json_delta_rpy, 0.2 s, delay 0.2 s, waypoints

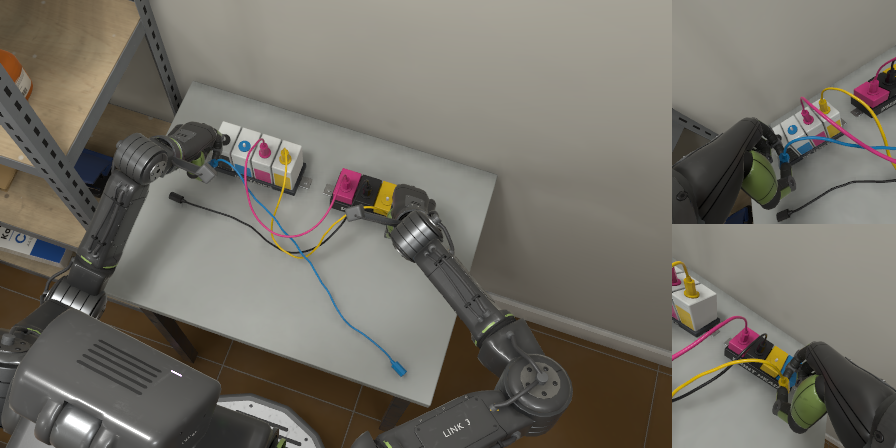R 550 -177 106, -5 16 -99, 100 8 -3, 4, tips 17 33 107, 18 58 109, 7 45 63, -10 42 56, -22 42 51. L 535 167 134, 1 -16 -99, -100 4 -2, 4, tips 18 -33 107, 18 -58 108, 7 -45 63, -10 -43 56, -22 -41 51. Base. Camera 15 -237 1378, 36 11 -93, 33 -95 1

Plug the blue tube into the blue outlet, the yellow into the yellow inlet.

{"right": {"position": {"x": 52.2, "y": 26.0, "z": -3.6}, "rotation": {"roll": 22.3, "pitch": 0.6, "yaw": 1.2}, "grip": 0.00, "thumb": {"thumb_x": 2.0, "thumb_y": 16.3, "thumb_z": -9.5}, "index": {"index_x": 4.1, "index_y": -17.3, "index_z": -12.1}, "middle": {"middle_x": 0.0, "middle_y": -0.2, "middle_z": 0.5}, "ring": {"ring_x": -0.5, "ring_y": -0.8, "ring_z": 0.8}, "little": {"little_x": 0.5, "little_y": -0.3, "little_z": 0.3}}, "left": {"position": {"x": 68.7, "y": -29.5, "z": 3.4}, "rotation": {"roll": -23.0, "pitch": 0.0, "yaw": -0.3}, "grip": 0.00, "thumb": {"thumb_x": 1.0, "thumb_y": -14.0, "thumb_z": -8.1}, "index": {"index_x": 3.6, "index_y": 16.0, "index_z": -10.0}, "middle": {"middle_x": 0.0, "middle_y": 1.2, "middle_z": 0.3}, "ring": {"ring_x": -0.2, "ring_y": -0.5, "ring_z": -0.2}, "little": {"little_x": 0.2, "little_y": -0.3, "little_z": -0.4}}, "base": {"forward": -0.4, "left": 0.1, "turn_left": 0.0}}
